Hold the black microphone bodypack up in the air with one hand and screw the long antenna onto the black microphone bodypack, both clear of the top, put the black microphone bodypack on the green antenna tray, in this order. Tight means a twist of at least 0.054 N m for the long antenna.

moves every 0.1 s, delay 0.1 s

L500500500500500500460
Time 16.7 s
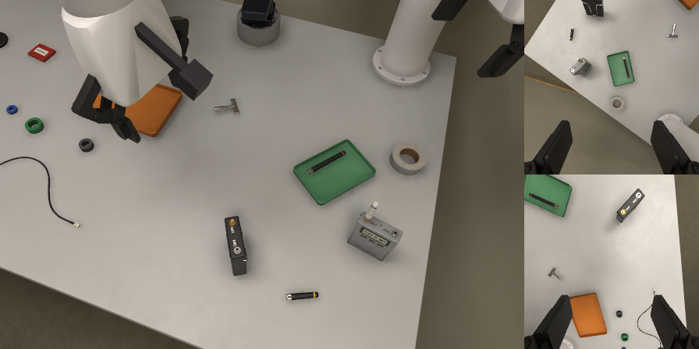C559 R470597334512599496444503417089e423513433 L562576343475597494469498595089e593522452

R500502499500499499500 L496503501500499501460
R501504496499498497500 L491508504500498502460
R502508492499496493500 L481516508499495503500
R504511487498493489500 L472524510498492505460
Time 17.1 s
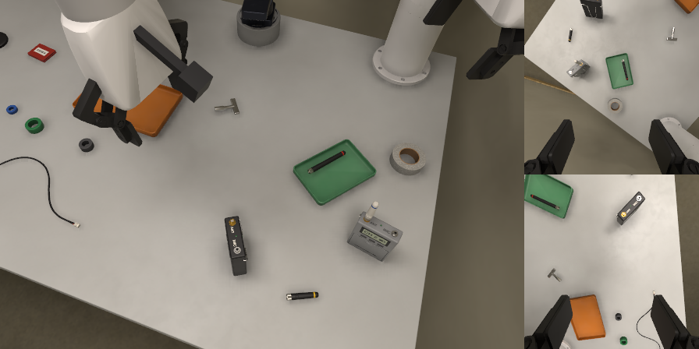C559 R471598332517599495447505415089e423513432 L558580344473596493466498594078e593523454

R504515484497491487500 L465531513498491507460
R505516483496490486500 L462534515498490508460
R505517482496490485500 L464537513497490507460
R505516481496490484500 L469541511498491506466
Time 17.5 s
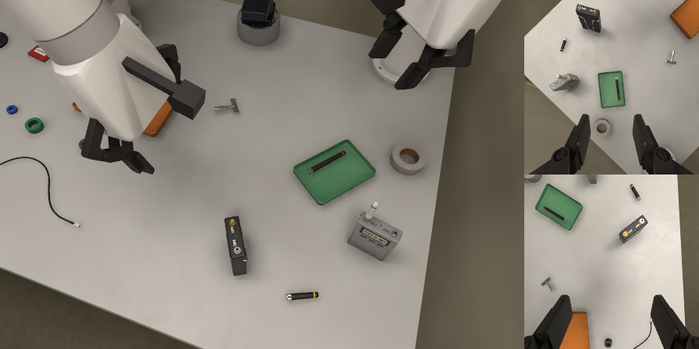C559 R473605325536593495461510409089e423515426 L543593350465593486454496589043e595527460

R505517482496490484500 L478546506498493505500
R505516481496490484500 L485550502
R505517482496490484500 L491555500499498502500
R505516482496490484500 L493555499
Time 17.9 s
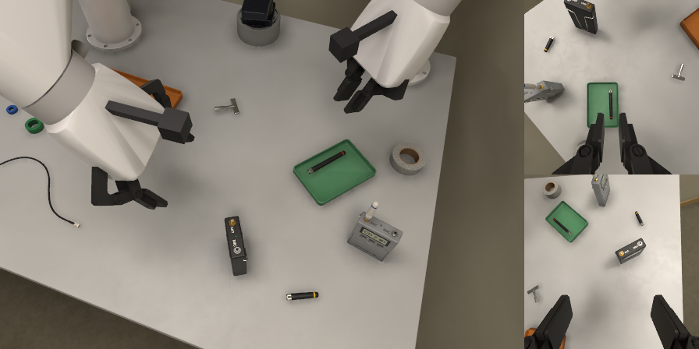C559 R475612318556583498477513403089e424518415 L535613351462591482448495585018e596522452

R506516482496490484500 L495555499499499502500
R505516482496490484500 L495551498499499502500
R505516482496490484500 L498543498499498501500
R504515482496490484500 L500530498
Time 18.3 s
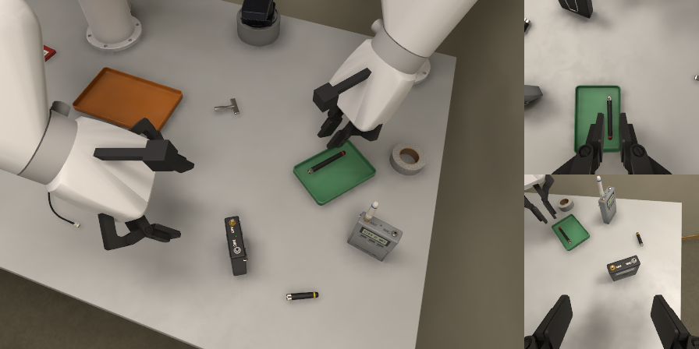C559 R477618310573568503494510401089e422525401 L533634350461590482447494585018e592514428

R505517484496489484500 L501518499
R505521485497490484500
R507526489497490485500
R508532495497491486500
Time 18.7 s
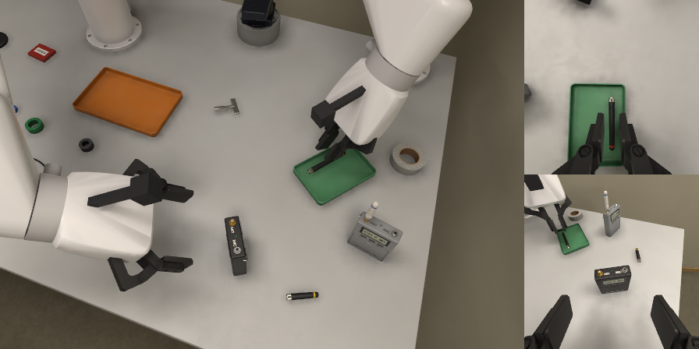C559 R480627304585551513512505401089e418538386 L533638350461590481447495584018e589513421

R507530498497493489500
R506524500498495492500
R504512500499498495500 L500500500
R500506500
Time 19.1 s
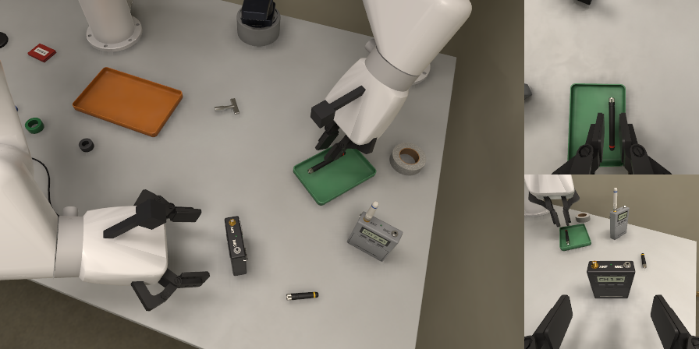C559 R482637304589541518520500402089e416548378 L533638350461590481447495584018e589513421

R501501501500500500500
hold
hold
R502502500 L499502499
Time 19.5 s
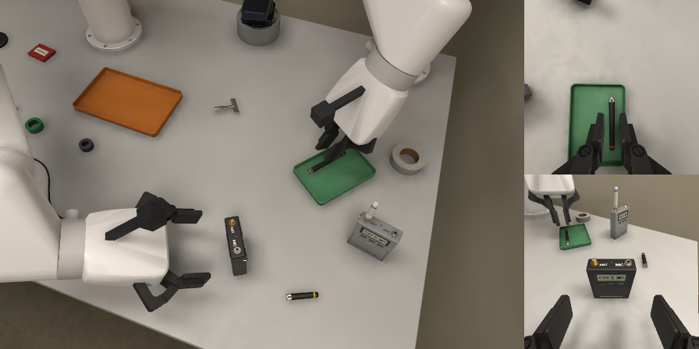C559 R483637304589541518520500402089e416548378 L533638350461590481447495584018e589513421

R506504501 L498506499
R512509503 L498511499
R518513504500501500500 L497516499
R521517505 L496517499
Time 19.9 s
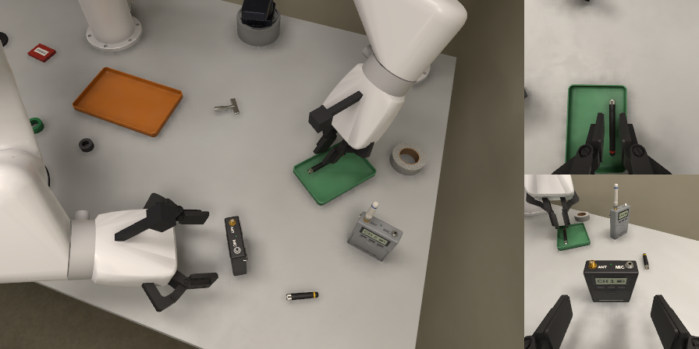C559 R487640305590541518519500402089e417550377 L533643349461590481447495584018e583513415

R521516505500501500500 L496516499
R519513504500501500500 L497512498
R514511502 L498508499
R510509502 L499504499
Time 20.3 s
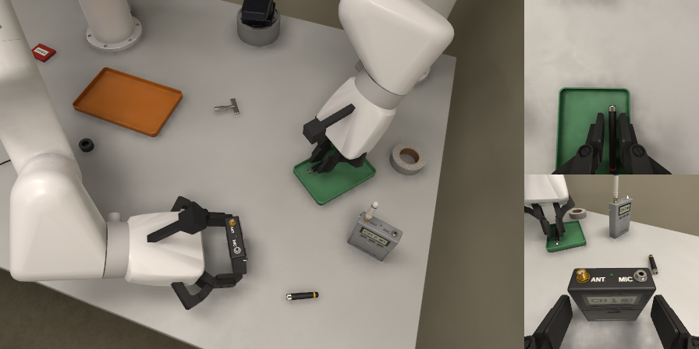C559 R495646307590541517518500402089e420553375 L531648349461590481447495584018e575514410

R507505501 L500502500
hold
R501501500
hold
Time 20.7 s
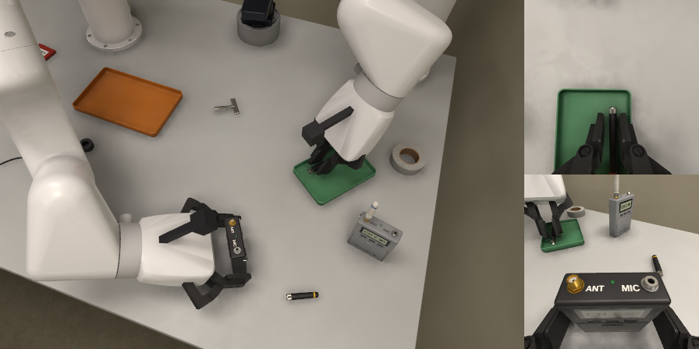C559 R497648307590541517518500402089e421554375 L531648349461590481447495584018e574514409

hold
R500500500500500500460 L500500500500500500482
R500500500500500500460
R500500500500500500460
R500500500500500500460
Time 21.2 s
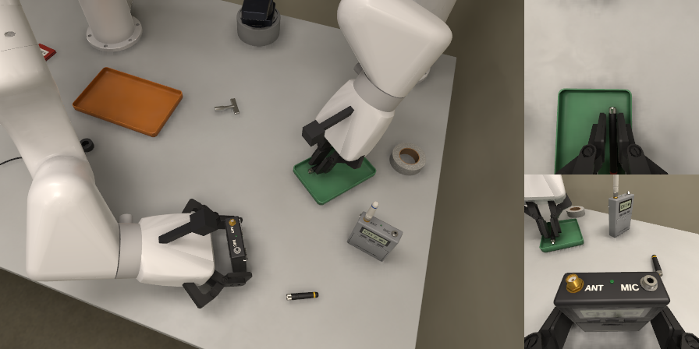C559 R497648307590541517518500402076e421554375 L531648349461590481447495584009e574514409

R500500500500500500460
R500500500500500500460
R500500500500500500490
R500500500500500500490
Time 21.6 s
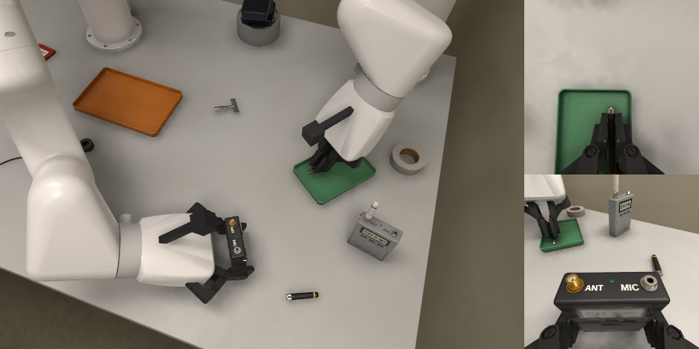C559 R497648307590541517518500402064e421554375 L531648349461590481447495584008e574514409

R500500500500500500490 L500499500
L500494501
L500488501
L499479500500501499500
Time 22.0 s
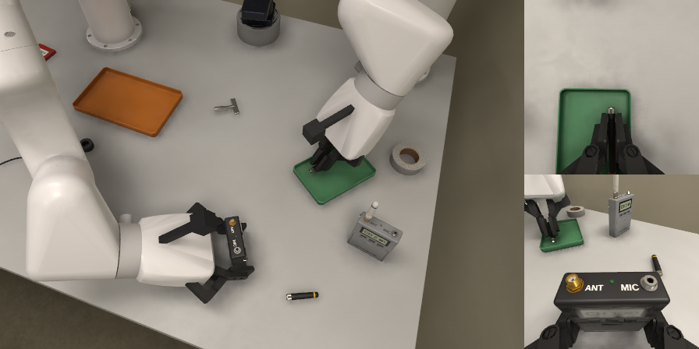C559 R497648307590541517518500402064e421554375 L531646349461590481447495584008e578513411

L497472499500502498500e532499529
L495470498499505496500e525500536
L494472498499508494500e513502536
L492474498499511491500
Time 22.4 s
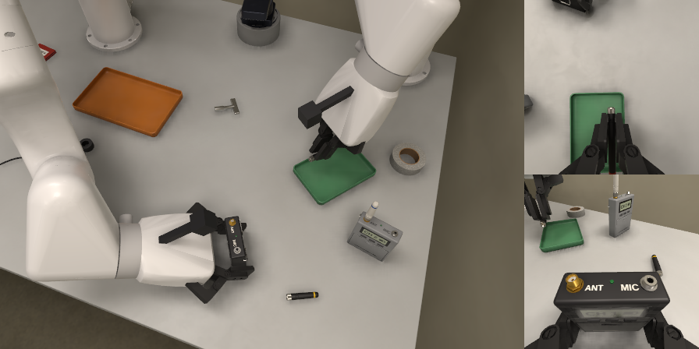C559 R497648307590541517518500402064e421554375 L529635348465592483452498588008e587513424

L489474497498513489500
R500496500 L488475496498514487500
R500491500 L488475496499515487500
R500482500e503488507 L489475496499514487500
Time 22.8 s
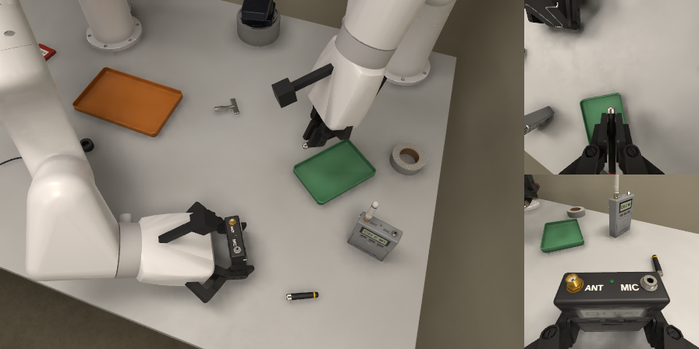C559 R497646307590541517518500402064e421553376 L525624347478597486471507595008e586514432

R500475502501500501500 L488474496499514487500
R500470508503499503500 L488474495499515486500
R499470516505498506500 L487474496499515486500
R501470525508497508500 L487474496498515487500
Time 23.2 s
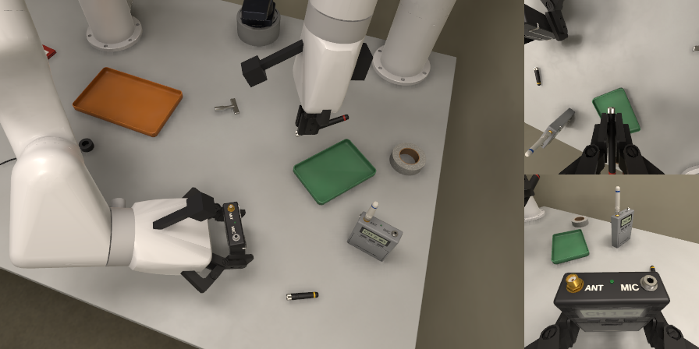C559 R496635311588544519519505402064e422544381 L520614345495599487493513599008e583514431

R501471532510496511500 L487474496498514487500
R499473536511495512500 L487475496499514487500
R498473537512495513500 L487474495499515487500
R498473537512495513500 L487474495499515487500
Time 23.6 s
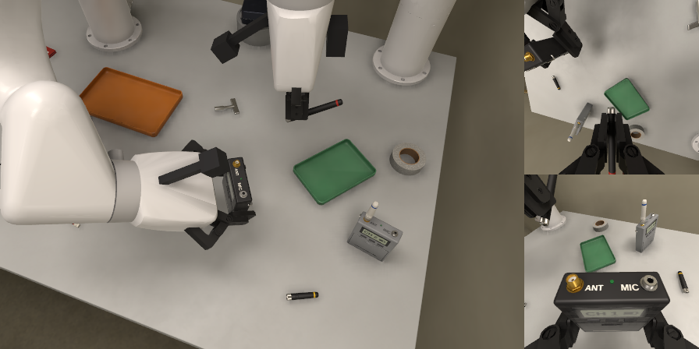C559 R496624325578554531522523405064e424532392 L515603343510598484517514598008e580513427

R499472537512495513500 L487475496499515486500
R499473536512495513500 L486474496498515486500
R499476533511495512500 L487475496498514487500
R498481526509496509500 L487474496498514487500
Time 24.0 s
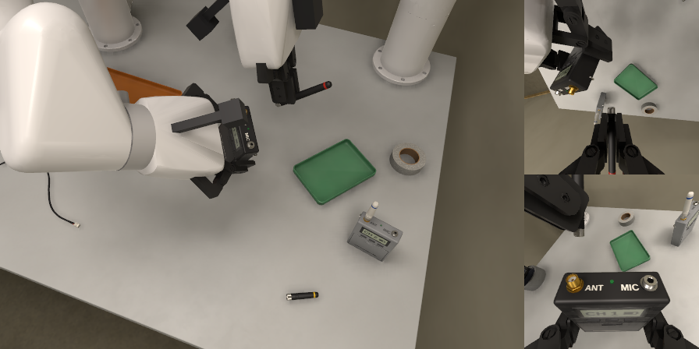C559 R496613340566561544521542412064e426525402 L510592341524595478539511591008e577513421

R498487517506497506500 L487475496499514486500
R499494509 L486477496499514487500
R501497503501499501500 L487480497499513488500
L489489500499509491500
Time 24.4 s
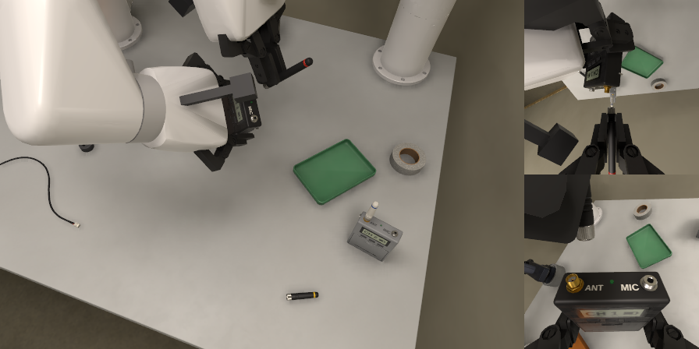C559 R495609344561562549521547414064e426523404 L504582340536589471558503581008e572513414

L490498502499506495500
L492505503499503497500
L495505503
L498504502
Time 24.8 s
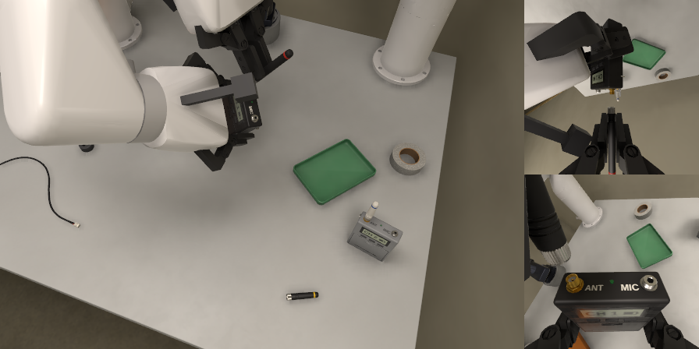C559 R495609344561562549521548415064e426523404 L501582341539586468562501578008e570514411

L499502501
hold
hold
L499502501
L498504502
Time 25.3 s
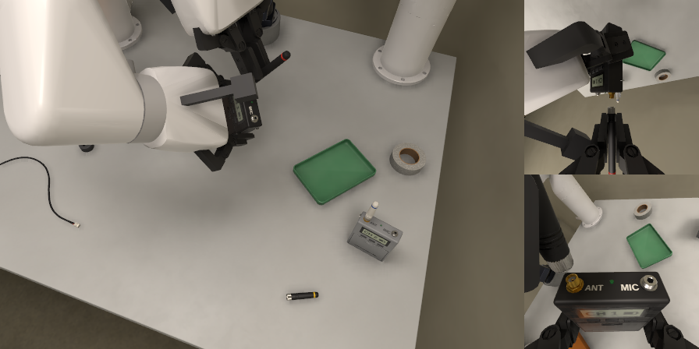C559 R495609344561562549521547415064e426523404 L501583341539586468562501578008e570514411

L497506503
L497505502
L498504502
L499503501
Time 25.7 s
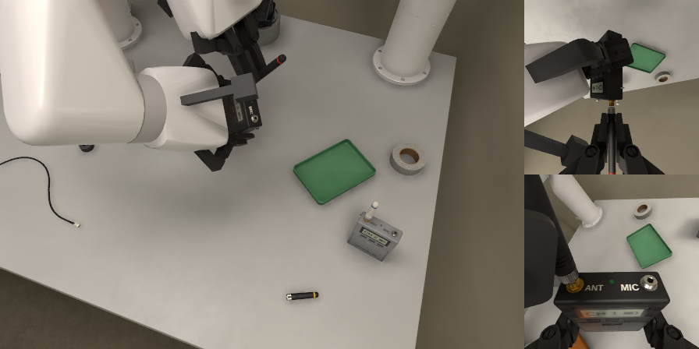C559 R495609344561562549521547415064e426523404 L500585342539586468562501578008e569514410

L499503501
L499502501
R501499501502497498500 L499502501498503502500
R502499501504494497500 L500501501497507503500
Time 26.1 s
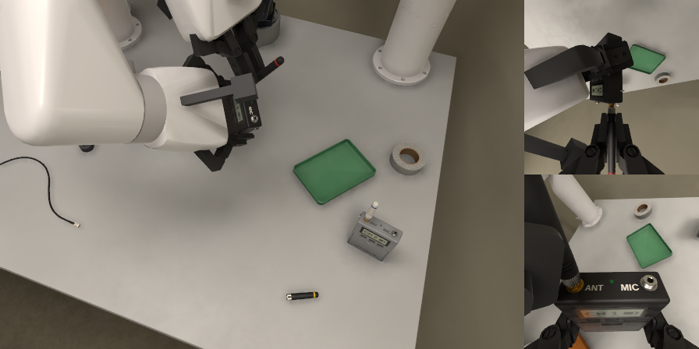C559 R495610344561561551523548415064e426524403 L499586342538586466563503577008e569514411

R503498502506490495500 L501501502495510505500
R503498502507487494500 L502501502493513506500
R503498503508485494500 L502501502492515506500
R503498503509485494500 L502501502493515506500
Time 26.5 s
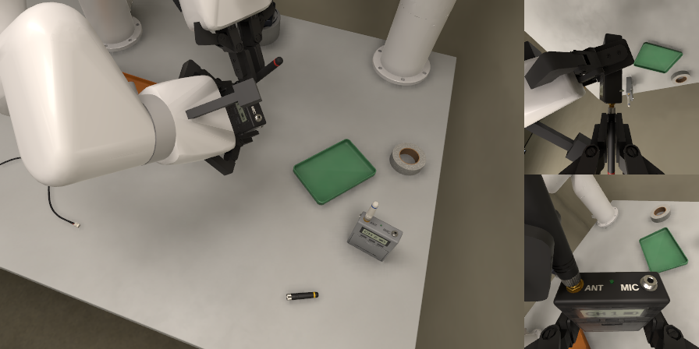C559 R496610345555552566540553425064e427531393 L500586343524584452575515564008e577513423

R503498503509485493500 L502501502493515507500
R503498503508485493500 L502502502493515507500
R503498503508484493500 L502501502492515506500
R503497503509484493500 L503501501492515506500
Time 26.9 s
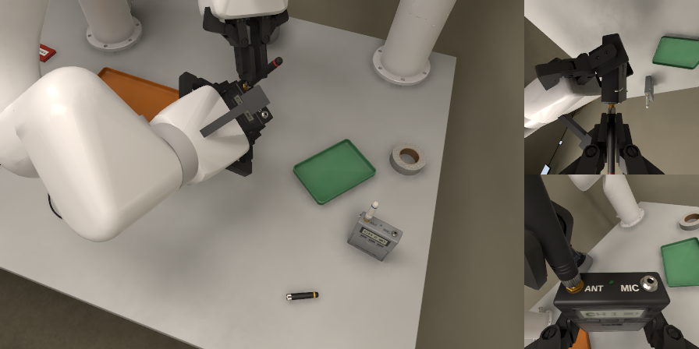C559 R497609347543539582559556442064e429544382 L501586343505579439585528544008e585515435

R502498504509485493500 L503502501493515507500
R502498503509485494500 L502502501493515507500
R501498503508487494500 L502502501494512505500
R501498502506491496500 L501501501496509504500
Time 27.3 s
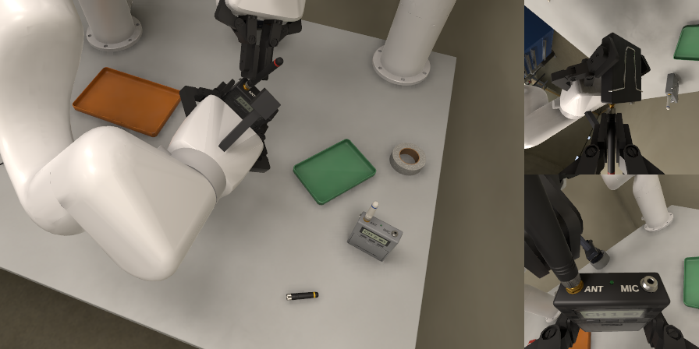C559 R497609348528526593574556462064e433559374 L501586343486572432589539523008e592518443

R500498501503495498500 L502499501498505502500
L502498500
L501498499
hold
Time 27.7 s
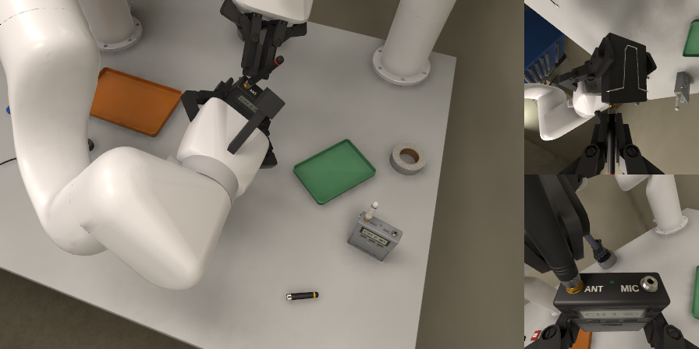C559 R497608348524523594576556467064e435564373 L502586343482571432589541518008e594518444

hold
L501499500
L501499500500500500513
L501500500
L500501500
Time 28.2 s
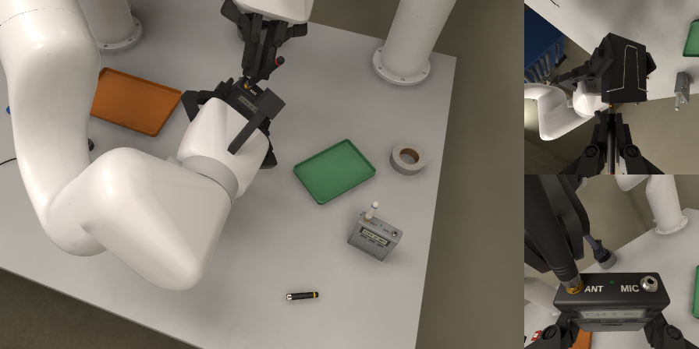C559 R497608348524523594576556467064e435564373 L502586343481571432589541518010e594518444

hold
R501500499
R503502495497500498500 L502498498502503499500
R505505491493501496500 L505497495505506499500
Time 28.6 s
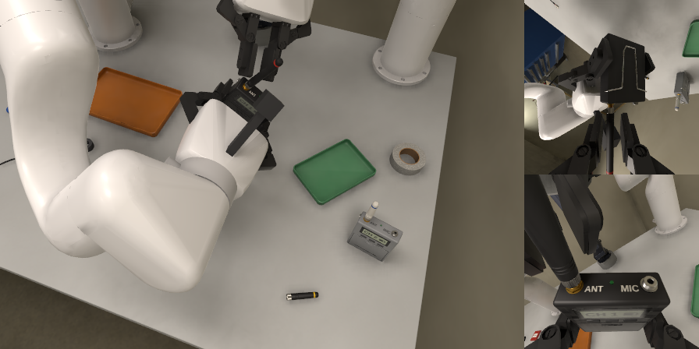C559 R498609348524524594577554466064e435565373 L502586343481572433590540517022e594518444

R508507484489501495500 L508495491509509498500
R510509479485502494500 L510494489511512497500
R512511477484502493500 L510493486512513496500
R512510476483502492500 L510495486513512495500
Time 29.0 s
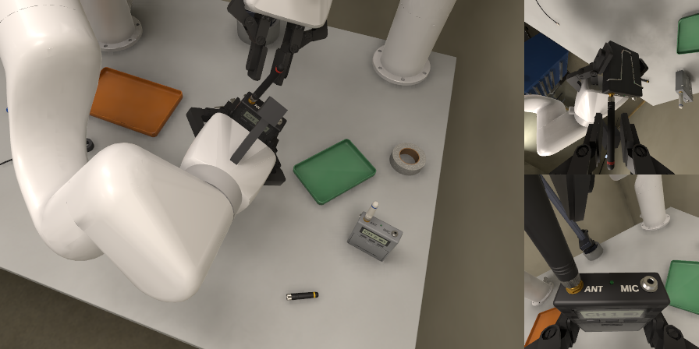C559 R501613340529539587580540456064e437566373 L506584339475581447593535509022e601517436

R512510476483502493500 L508497486514511494500
R511508476483502493500 L506498487514511493500
R511507476484502493500 L505501488515511492500
R510507477484502493500 L504501489514509492500
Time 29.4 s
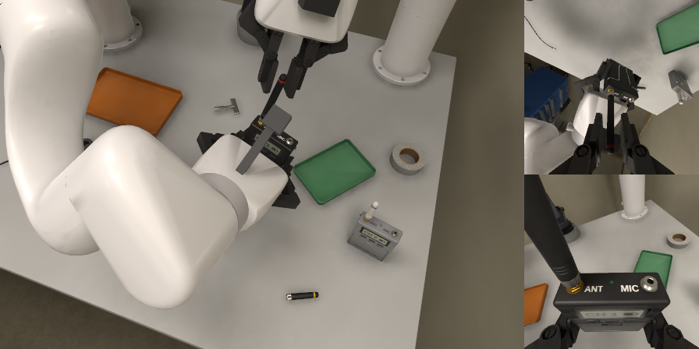C559 R506617330536554576582520447064e437564373 L509583333476592469597525499022e599515426

R509505481487502494500 L503503491512507493500
R506503485490502496500 L501502495508505495500
R503502492494501498500 L501502497505502497500
hold
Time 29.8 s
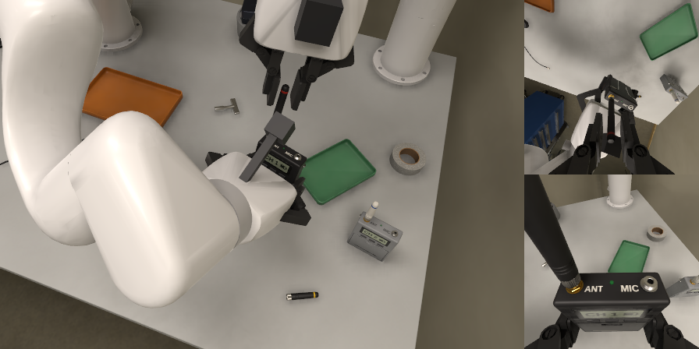C559 R509619324541562567582506444064e437561374 L510584331481597483598518495022e593514420

hold
hold
L500500499500500500495
L500500499500497501500
